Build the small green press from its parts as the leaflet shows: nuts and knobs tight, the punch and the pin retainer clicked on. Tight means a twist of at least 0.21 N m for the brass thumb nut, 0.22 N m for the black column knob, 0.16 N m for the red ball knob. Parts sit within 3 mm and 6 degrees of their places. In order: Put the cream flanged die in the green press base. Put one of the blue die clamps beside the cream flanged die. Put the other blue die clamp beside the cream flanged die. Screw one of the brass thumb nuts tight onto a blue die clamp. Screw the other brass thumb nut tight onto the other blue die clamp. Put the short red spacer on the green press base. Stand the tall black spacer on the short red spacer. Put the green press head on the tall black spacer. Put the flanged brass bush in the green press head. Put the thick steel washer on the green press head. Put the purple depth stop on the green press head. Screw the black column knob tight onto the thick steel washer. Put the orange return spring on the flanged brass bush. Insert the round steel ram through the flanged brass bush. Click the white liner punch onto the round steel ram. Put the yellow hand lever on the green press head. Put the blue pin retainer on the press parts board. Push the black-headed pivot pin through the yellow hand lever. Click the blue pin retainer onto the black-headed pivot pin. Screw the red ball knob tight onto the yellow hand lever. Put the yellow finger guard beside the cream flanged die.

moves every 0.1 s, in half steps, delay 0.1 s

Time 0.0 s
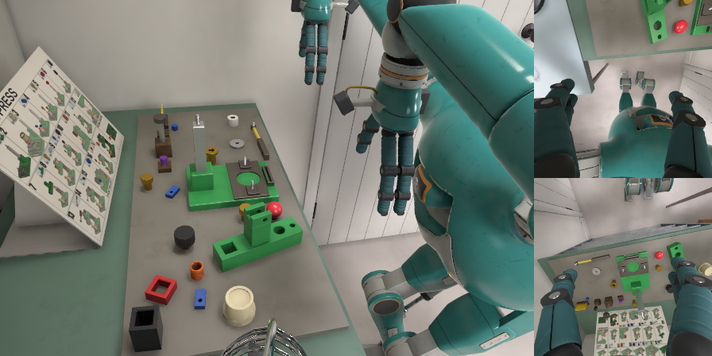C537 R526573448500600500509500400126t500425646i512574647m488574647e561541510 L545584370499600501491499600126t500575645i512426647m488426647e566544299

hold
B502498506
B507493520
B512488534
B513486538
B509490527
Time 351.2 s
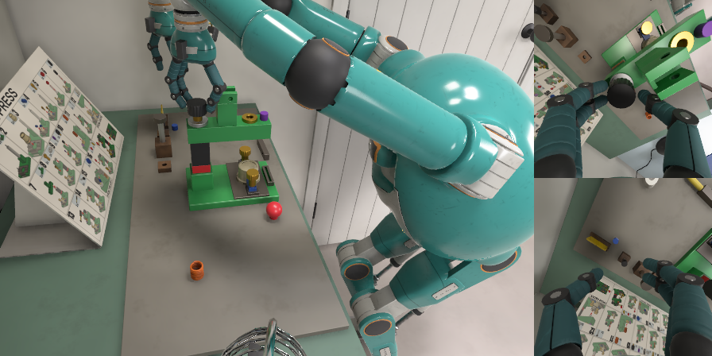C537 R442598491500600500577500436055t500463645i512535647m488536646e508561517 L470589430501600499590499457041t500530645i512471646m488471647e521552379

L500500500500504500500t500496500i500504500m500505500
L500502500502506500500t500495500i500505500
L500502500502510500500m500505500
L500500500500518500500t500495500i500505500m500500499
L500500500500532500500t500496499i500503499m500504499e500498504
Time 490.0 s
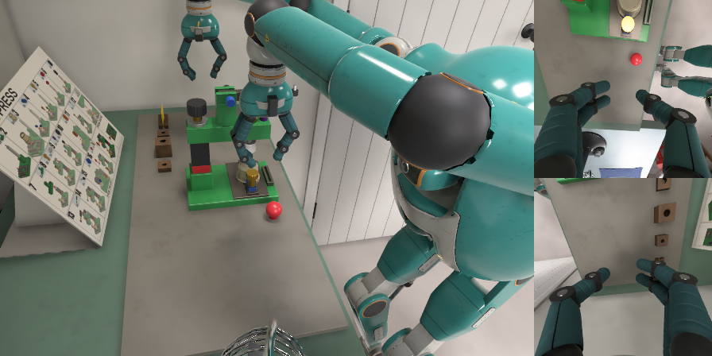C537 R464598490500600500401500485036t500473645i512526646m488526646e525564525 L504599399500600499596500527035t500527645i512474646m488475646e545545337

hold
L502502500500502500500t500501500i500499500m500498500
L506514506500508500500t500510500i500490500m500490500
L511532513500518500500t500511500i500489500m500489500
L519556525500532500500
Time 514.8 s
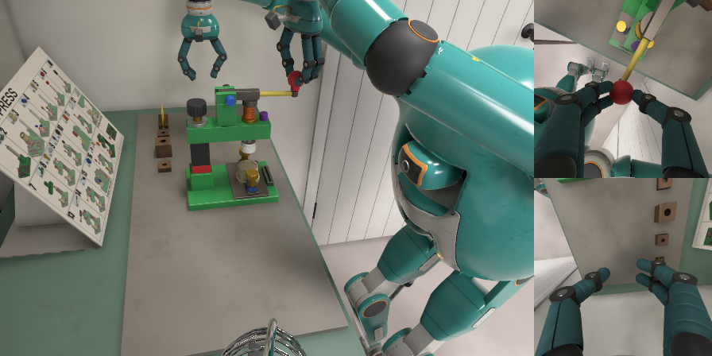C537 R464598490501600500401501485036t500473645i512526646m488526646e525563525 L519577442500600501441499581023t500520645i512479646m488480646e547543375

L498502498500494502500t500485495i500513496m500512496
L496502498500486502500t500495499i500504499m500504499
L496502498500470500500t500501500i500499500m500499500
L496502498500450500500t500502500i500498500m500498500e502492498
L496502498500420498500t500503500i500497500m500497500
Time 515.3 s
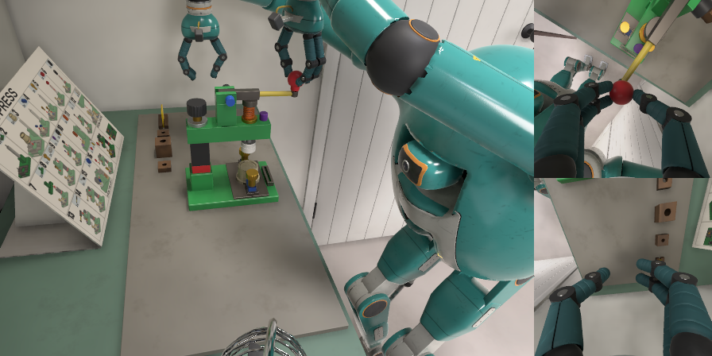C537 R464598490501600500401501485036t500473645i512526646m488526646e525563525 L519577441499600501429499571026t500522645i512478646m488478647e547543375

L498500500500396498500t500504500i500495500m500497500
L500500500500386498500t500505500m500496500e504488500
L502500500500384500500m500496500
L500500500500384500500m500498500
L500500500500384498500e506488502
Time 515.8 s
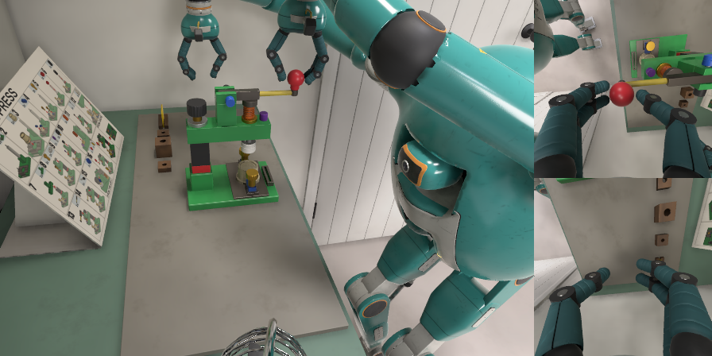C537 R464598490500600500401500485036t500473645i512526646m488526646e525563525 L519577441498600500402498482037t500527645i512473646m488473647e548540374

L500500500500384498500
L500500498500384498500e508484498
L502500500500384498500
L502500500500384498500
L502500500500384498500e506488502
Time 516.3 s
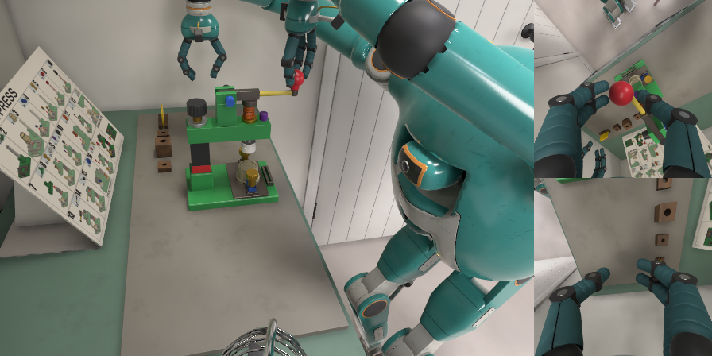C537 R464598490501600500401501485036t500473645i512526646m488526646e525563525 L519577441499600499469498405038t500528645i512473646m488472647e549537375

L500500500500384498500
L500500500500384498500e510482501
L500500500500384498500
L500498500500384500500
L502500502500384500500
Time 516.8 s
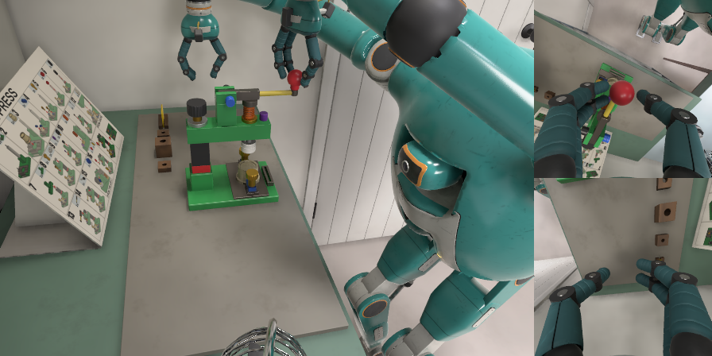C537 R464598490501600500401501485036t500473645i512526646m488526646e525563525 L519577441500600498569499427038t500528645i512473646m488472647e552533375

L500502500500384498500e510482499
L500500500500384498500
L500498502500384498500
L500502502500386498500e512484501
L500500500500384500500
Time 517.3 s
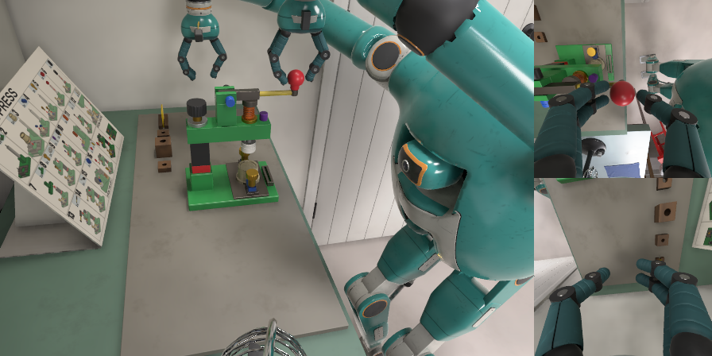C537 R464598490501600500401501485036t500473645i512526646m488526646e525563525 L519577441501600499597499525038t500528645i512473646m488472647e554529376

L500500500500384500500e506490498
L500500500500384498500
L498500500500388498500e498502498
L498498500500400498500
L500502500500420498500
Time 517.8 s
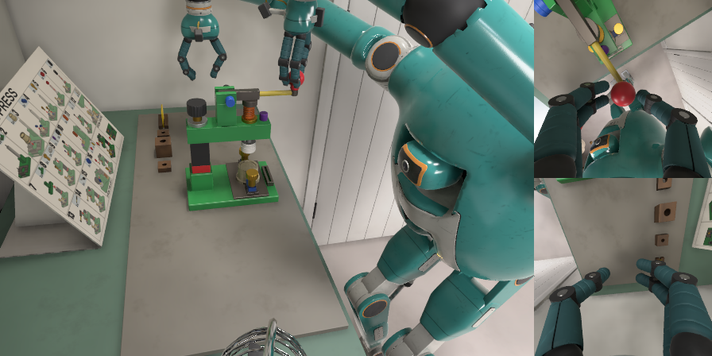C537 R464598490500600500401500485036t500473645i512526646m488526646e525563525 L519577441500600501527499596038t500528645i512473646m488472647e555527376

L500500500500454500500
L500500502500484500500
L500500500
hold
Lt500496500i500504500m500504500
L502500500500504500500m500505500
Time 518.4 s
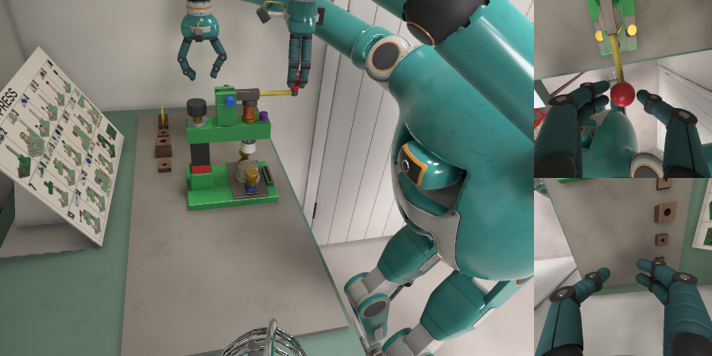C537 R464598490501600500401501485036t500473645i512526646m488526646e525563525 L519577441500600501498499600038t500528645i512473646m488472647e556526376

L504500500500508500500t500495500i500504500m500505500
L502500500500512500500t500495500i500504500m500505500
L500500500500518500500t500501500i500504500m500505500
L500500500500532500500t500499500i500501500m500501500
L500500500500550502500t500491497i500506498m500506498
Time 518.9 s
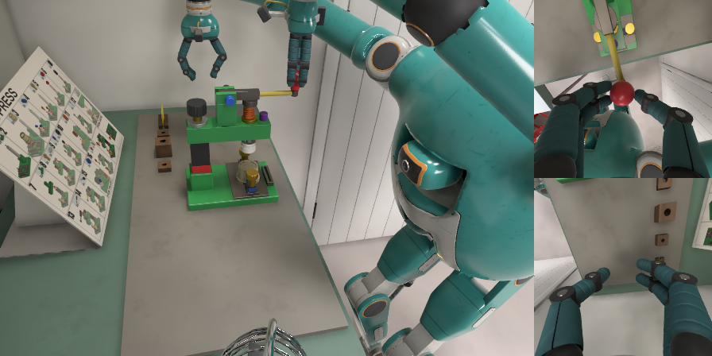C537 R464598490501600500401501485036t500473645i512526646m488526646e525563525 L519577441501600501507499600029t500524646i512477647m488478647e555526375

L500500500500578502500t500482493i500511496m500510496
L500500500500602502500t500478491i500515495m500515495e492514500
L500500500500612502500i500515495m500515495
L500500500500614502500t500480492i500516495m500515495
L500500500500614500500e490518501
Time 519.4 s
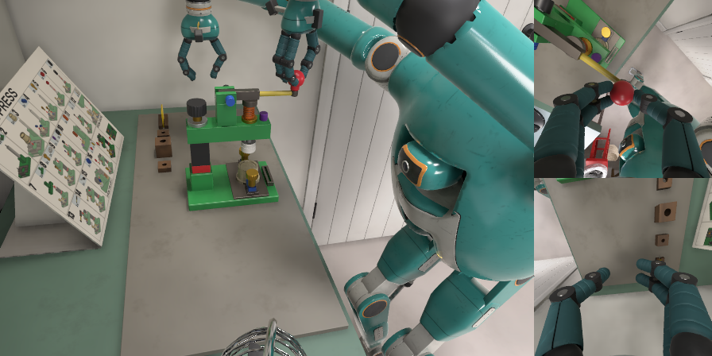C537 R464598490501600500401501485036t500473645i512526646m488526646e525563525 L520577441500600500574500568024t500521644i512479646m488480646e553530375

L500502500500614500500m500516495
L500502500502616502500e492512498
L500502498500616502500
L500500498500616502500
L500500500500614500500e494514500
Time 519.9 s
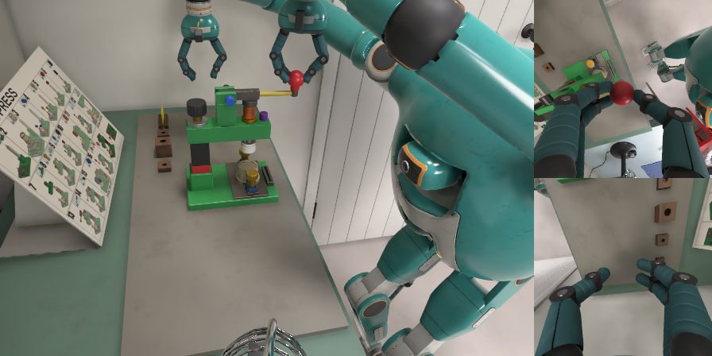C537 R464598490501600500401501485036t500473645i512526646m488526646e525563525 L520577441500600499595500469024t500521644i512479646m488480646e551534375

L498500500500614500500
L498500500500616502500
L500502500500616502500e494510498
L500502500500614502500
L500500500500614502500
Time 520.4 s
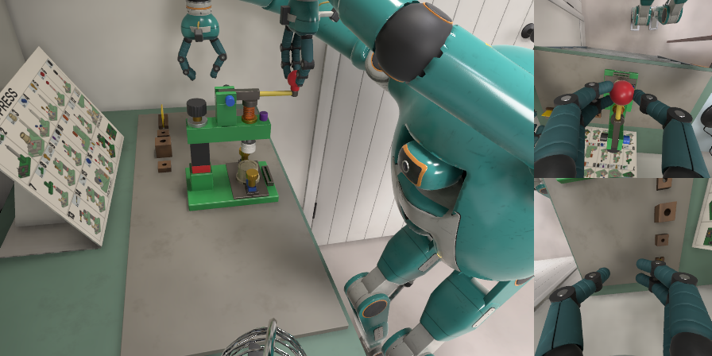C537 R464598490501600500401501485036t500473645i512526646m488526646e525563525 L519577441499600499520499402024t500521644i512479646m488480646e549538375

L500502500500616500500e494512502
L498500500500616500500
L498500502500614502500
L500500502500614502500e498506498
L500500500500616502500
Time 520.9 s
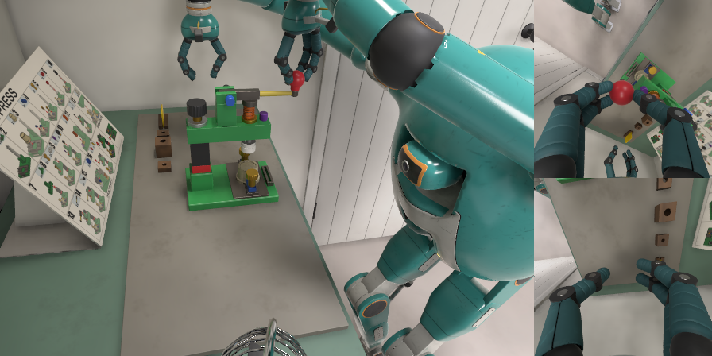C537 R464598490501600500401501485036t500473645i512526646m488526646e525563525 L519577441499600499424499435024t500521644i512479646m488480647e548541375

L500500500500616502500e502494494
L500502500500614500500
L500500500500614502500e498502500
L500502502500612502500
L500500500500600502500
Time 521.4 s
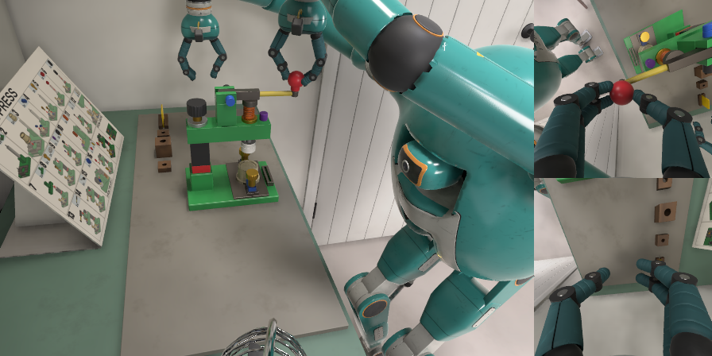C537 R464598490501600500401501485036t500473645i512526646m488526646e525563525 L519577441499600500406499534024t500521644i512479646m488480647e547541374

L500500500500580500500
L498500500500546500500
L500502500500516500500
hold
L498500500
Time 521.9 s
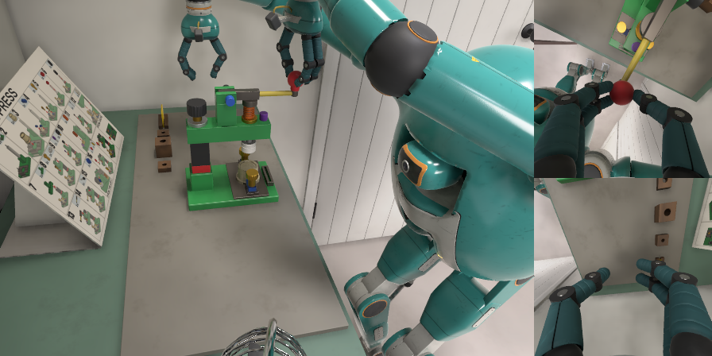C537 R464598490501600500401501485036t500473645i512526646m488526646e525563525 L519577441500600501440499580024t500521644i512479646m488480647e547543375

hold
hold
hold
L498502500502496500500t500486495i500512496m500512496
L498502500502488500500t500495499i500504499m500504499
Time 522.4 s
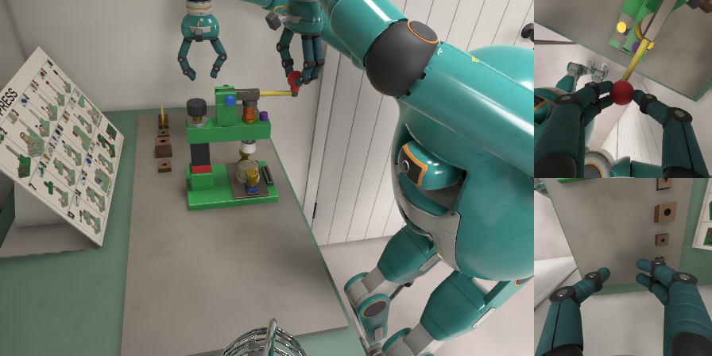C537 R464598490501600500401501485036t500473645i512526646m488526646e525563525 L519577441500600501440499580024t500521644i512479646m488480647e547543375

L498500500500472500500t500501500i500499500m500499500e504490496
L498500500500450498500t500502500i500498500m500498500
L498502500500422498500t500503500i500497500m500497500
L498502498500398498500t500504500i500496500m500497500
L500500500500388498500m500497500e504490498
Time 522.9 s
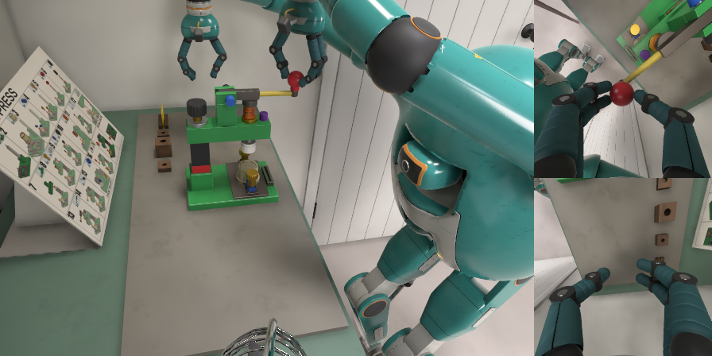C537 R464598490501600500401501485036t500473645i512526646m488526646e525563525 L519577441499600501410499544030t500524645i512476646m488476647e547542374

L500500500500384498500t500501500
L500498500500384498500m500498500e508482498
L502500500500384498500t500501500i500499500
L502500498500384498500t500502500
L500500500500384498500
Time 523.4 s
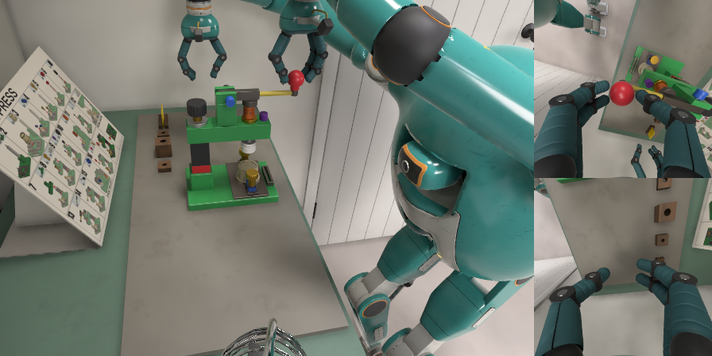C537 R464598490501600500401501485036t500473645i512526646m488526646e525563525 L519577441498600500418499443036t500526645i512474646m488473647e548539374

L500500500500384496500e508486502
L502500500500384496500
L502500500500384498500
L500500500500384498500e508484502
L500500500500384498500
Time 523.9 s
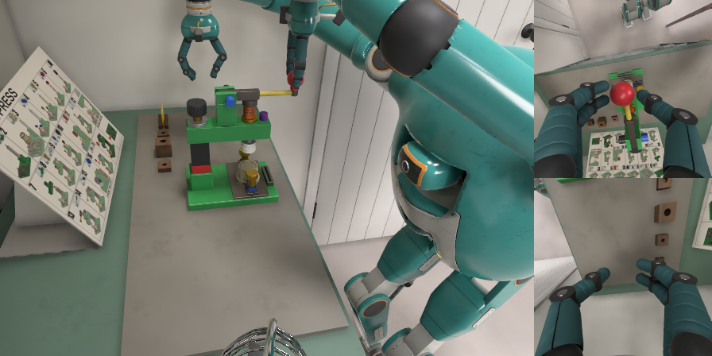C537 R464598490501600500401501485036t500473645i512526646m488526646e525563525 L519577441500600499511499401037t500528645i512473646m488473647e550536374

L500498500500384498500
L502500502500386498500
L500500500500384498500e510480503
L502500500500384496500
L502500502500384496500
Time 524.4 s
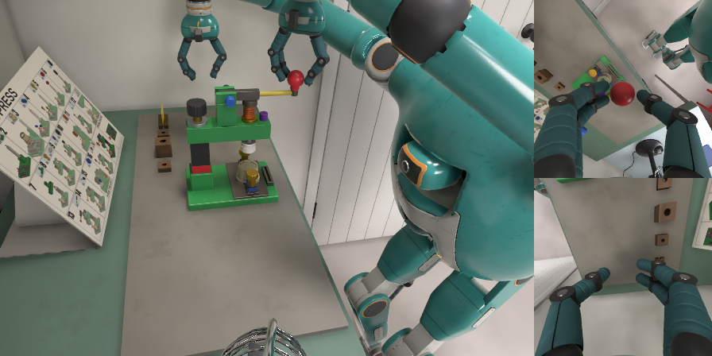C537 R464598490501600500401501485036t500473645i512526646m488526646e525563525 L519577441500600499592499462038t500528645i512473646m488473647e552532375

L500502502500384498500e510484503
L498500500500384498500
L500498500500384498500
L500500500500384498500
L500500500498386498500e504494500
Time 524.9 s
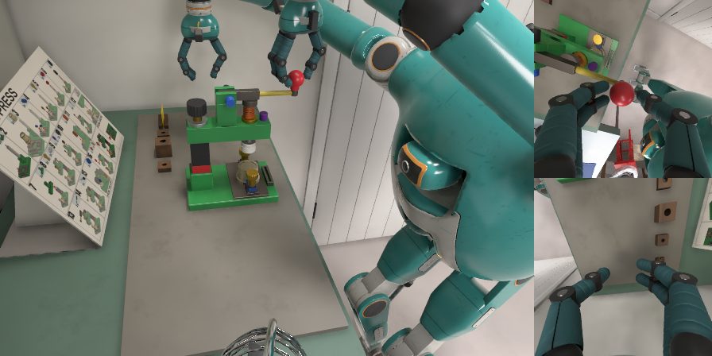C537 R464598490501600500401501485036t500473645i512526646m488526646e525563525 L519577441501600501578499563038t500528645i512473646m488473647e555528375

L498500500498388498500e498504498
L498502502500400498500
L500502500500420498500
L500498500500454500500
L500500500500484500500
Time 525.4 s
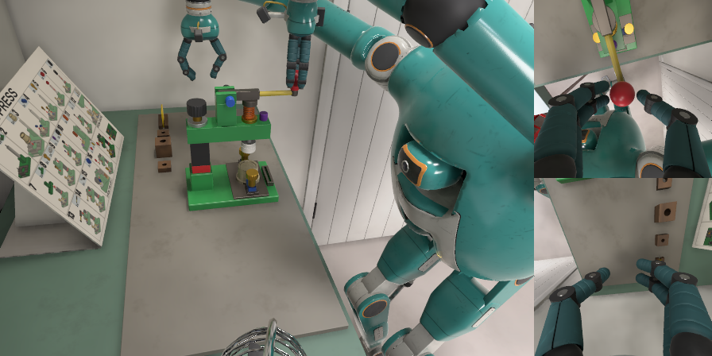C537 R464598490501600500401501485036t500473645i512526646m488526646e525563525 L519577441500600501502499600038t500528645i512473646m488473647e555527375

L500500500
hold
Lt500497500i500504500m500505499
L502500500500504500500t500496500m500506499
L502498500500506500500i500504500
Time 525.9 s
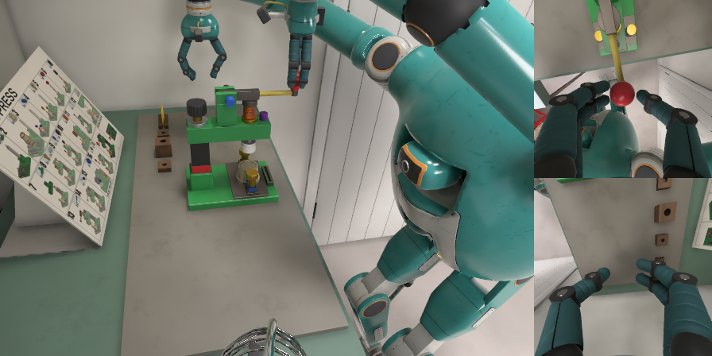C537 R464598490501600500401501485036t500473645i512526646m488526646e525563525 L519577441500600501499499600035t500527645i512475646m488475647e556526375

L500498500500510500500t500496500i500504500m500505500
L500500500500518500500t500496500i500505500m500504500
L500502500500532500500t500501500i500500501m500499500
L500500500500550500500t500493498i500505498m500505498
L500500500500578502500t500485494i500511496m500511496e492510502
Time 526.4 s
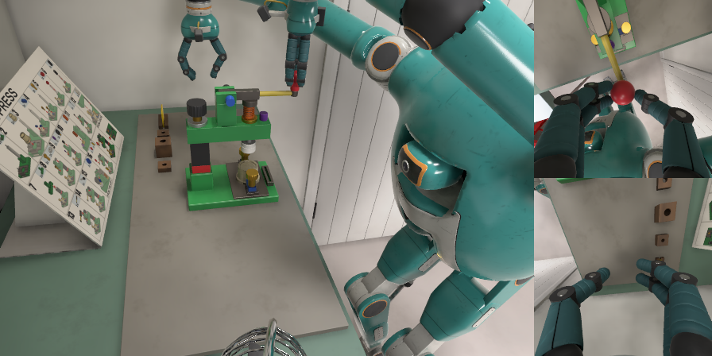C537 R464598490501600500401501485036t500473645i512526646m488526646e525563525 L519577441501600501519499598029t500524645i512477647m488479647e555527375

L500500500500602502500t500479492i500516494m500516495
L500500500500612502500e490516501
L500502500502614502500t500481493i500515495m500515495
L500502500502614502500i500515495m500515495e492512498
L500502500500614500500
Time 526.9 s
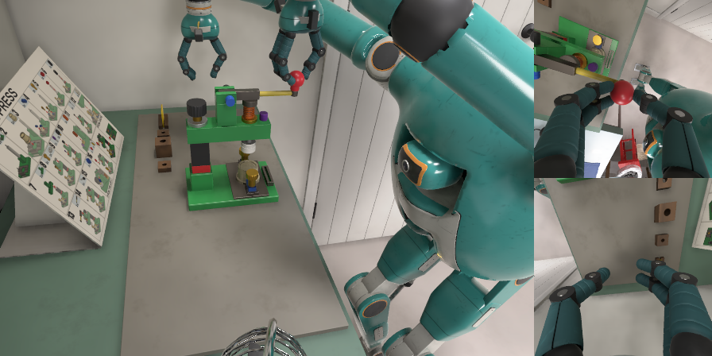C537 R464598490501600500401500485036t500473645i512526646m488526646e525563525 L520577441501600500591499542023t500521644i512480646m488481646e552531375

L500500500500616502500
L500500500502616502500
L500500498502614502500e492512498
L500502498500614502500
L500500500500616502500
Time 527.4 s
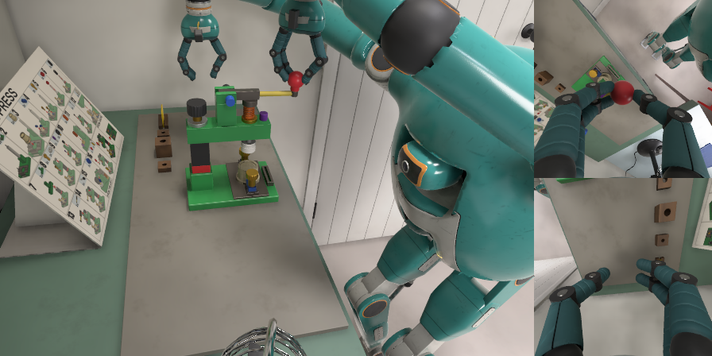C537 R464598490501600500401501485036t500473645i512526646m488526646e525563525 L519577441500600499581499441023t500521644i512481646m488481646e550535375

L498500500500616500500e496510504
L498502500500614500500
L500502500502614502500
L500502500502616502500
L498500500500616502500e496510500
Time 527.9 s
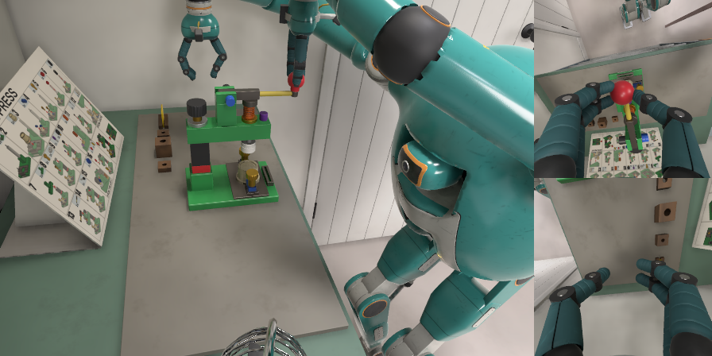C537 R464598490501600500401500485036t500473645i512526646m488526646e525563525 L519577441500600499489499401023t500521644i512481646m488481646e549539375

L498502502500616502500
L498502502502614502500e496506498
L500502500502614502500
L500500500500614502500
L500502500500616502500e500496500
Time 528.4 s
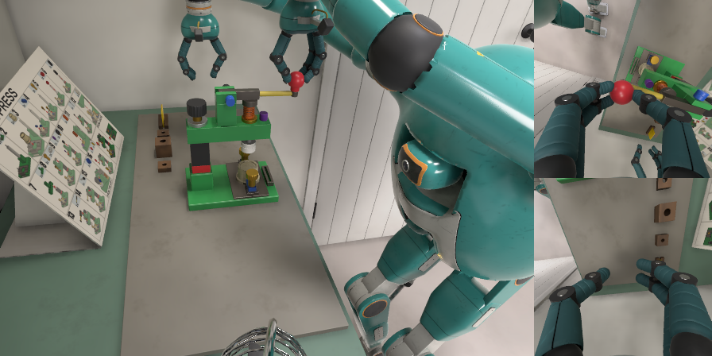C537 R464598490501600500401501485036t500473645i512526646m488526646e525563525 L519577441499600500408499461022t500520644i512480646m488481646e547541375

L498502502500616502500
L500500500500614502500e500500500
L500502500502612500500
L498502500502600500500
L498500500500580502500
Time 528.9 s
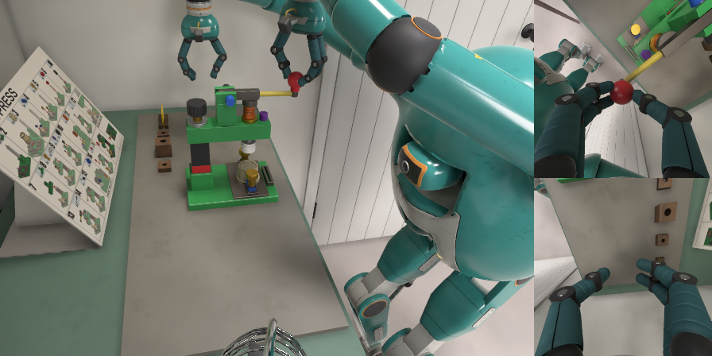C537 R464598490501600500401501485036t500473645i512526646m488526646e525563525 L519577441500600501420499560022t500520644i512480646m488481646e547542375

L498502500500546502500
L498502500m500516494
hold
L498502500500500500500
hold
Lt500486495i500511497m500512496
L498502500500494500500t500495499i500504499m500504499
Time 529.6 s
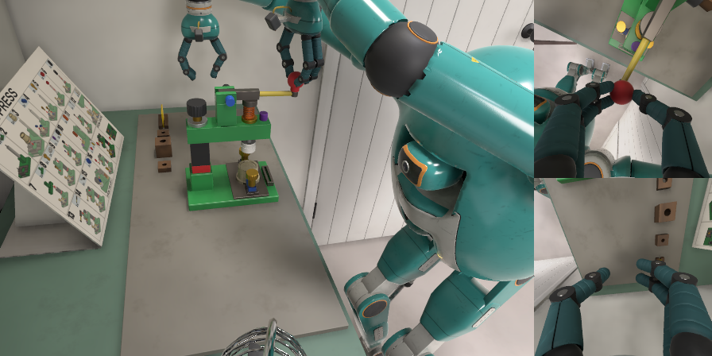C537 R464598490500600500401500485036t500473645i512526646m488526646e525563525 L519577441500600501441499581022t500520644i512480646m488481646e547544375

L496502500500486500500t500501500i500499500m500499500e502494498
L496502500500470500500t500502500i500498500m500498500
L498502498500450500500t500503500i500497500m500497500
L498502500500420498500t500504500i500496500m500497500
L500502500500396498500t500505500i500495500m500495500e504490498
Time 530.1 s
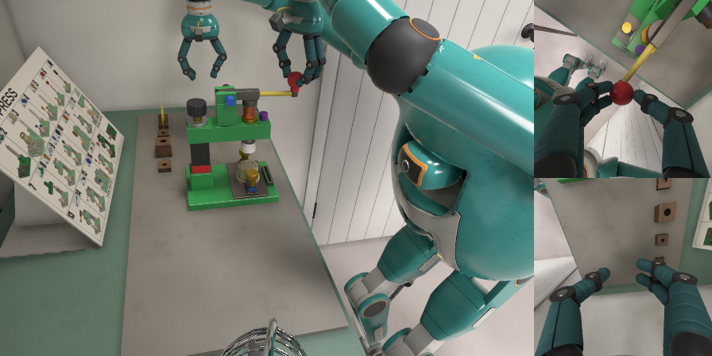C537 R464598490501600500401501485036t500473645i512526646m488526646e525563525 L519577441499600501425499566028t500523645i512478646m488478646e547543375

L500500500500386498500m500495500
L500498498500386498500
L500498500500384498500m500499500e506486498
L500500500500384498500
L502500500500384498500t500501501
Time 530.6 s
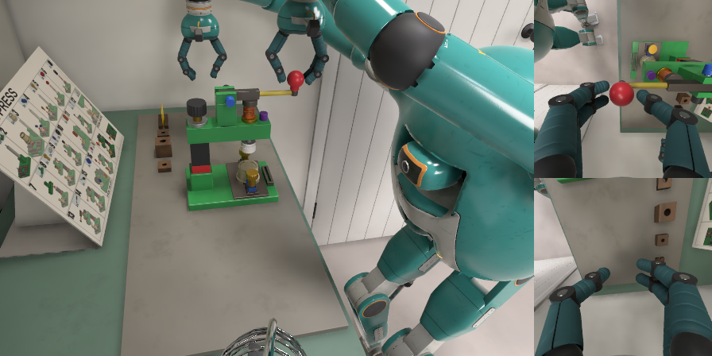C537 R464598490501600500401500485036t500473645i512526646m488526646e525563525 L519577441499600500404499471038t500528645i512473646m488472647e548540374

L502502498500384498500i500499501e504488500
L500500500498384498500
L500500500500384498500e508484502
L502500500500384498500
L502500500500384498500
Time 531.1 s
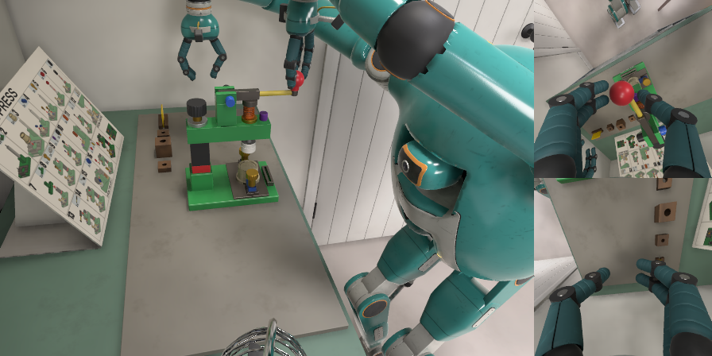C537 R464598490501600500401501485036t500473645i512526646m488526646e525563525 L519578441499600499479499402039t500529646i512472647m488472647e550536375

L500500500500384498500e508484504
L500500500500384498500
L500500500500384498500
L502500502500386498500e510482503
L502500502500384498500
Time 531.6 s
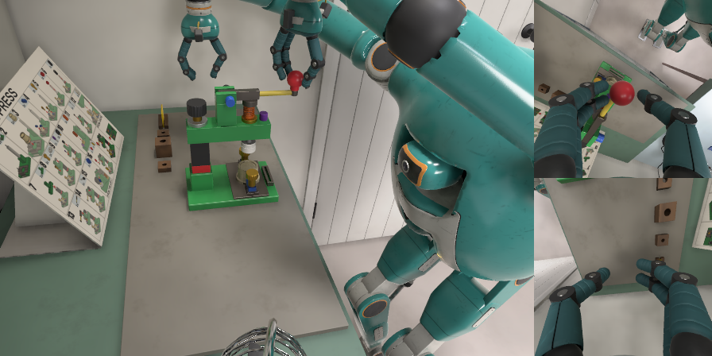C537 R464598490501600500401501485036t500473645i512526646m488526646e525563525 L519578441500600499576499435039t500529646i512472647m488472647e551533375

L500500500500384498500
L500500500500384496500e510484503
L500500500500384498500
L500500502498384498500
L500500502498384498500
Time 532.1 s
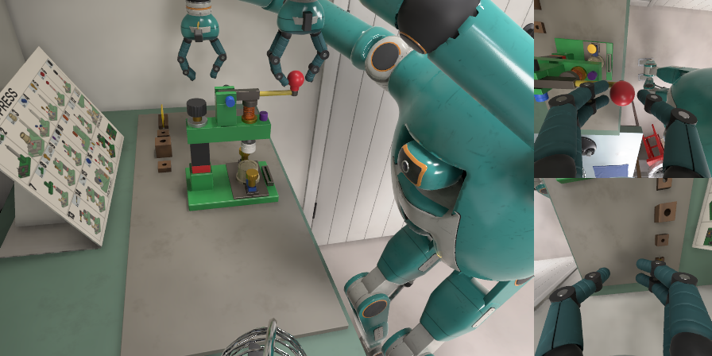C537 R464598490501600500401501485036t500473645i512526646m488526646e525563525 L519577441501600500594499535039t500529646i512472647m488472647e554528376

L500500500500384498500e502494498
L498500500500388498500e498502492
L498500500500402498500
L500500500498420498500
L500500500500454500500
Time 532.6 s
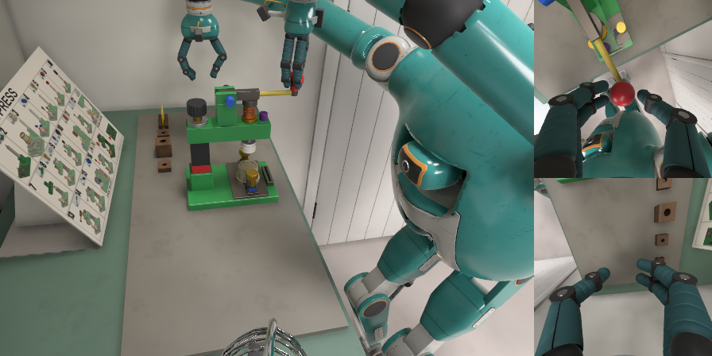C537 R464598490501600500401501485036t500473645i512526646m488526646e525563525 L519578442501600501519499598039t500529646i512472647m488472647e555527376

L500500500500484500500
hold
hold
L500500500500504502500t500495500i500505500m500504500
L502500500500508502500t500494500i500506500m500505500
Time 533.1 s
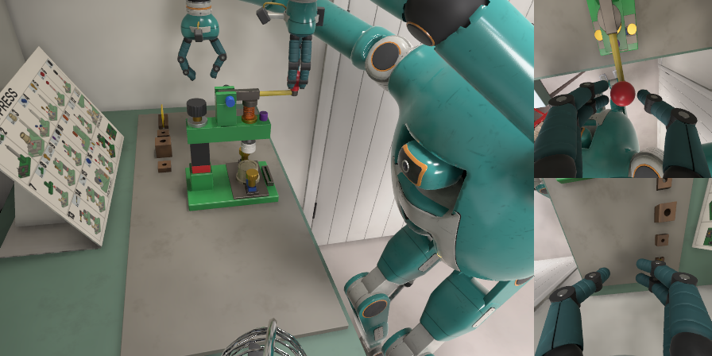C537 R464598490501600500401501485036t500473645i512526646m488526646e525563525 L519577441501600501499499600039t500529646i512472647m488472647e556526376

L502498500500512500500t500494500i500506500m500505500
L500500500500518500500t500494500i500506500m500505500
L500500500500532500500t500499499i500501499m500505500
L500500500500550500500t500497499i500503499m500501500
L500500500500576502500t500490496i500508497m500505498
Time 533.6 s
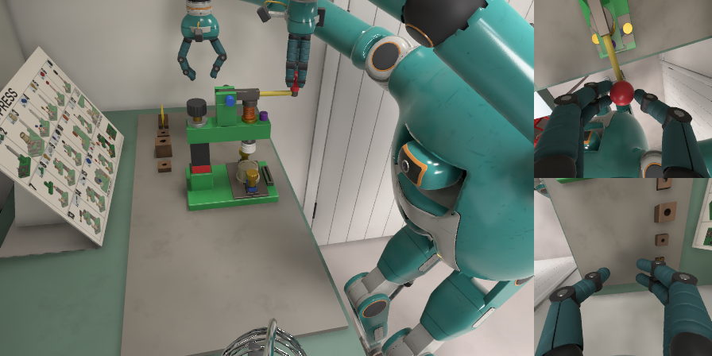C537 R464598490501600500401501485036t500473645i512526646m488526646e525563525 L519577441501600501514499599028t500523646i512477647m488478647e555527375

L500502500500600502500t500482494i500514496m500510497e492514498
L500502500500612502500t500484494i500512496m500511496
L500500500500616502500t500484494i500513496m500511496
L500502500500616502500t500483493i500514495m500512495e490516499
L498504500500610500500t500481492i500514495m500513495
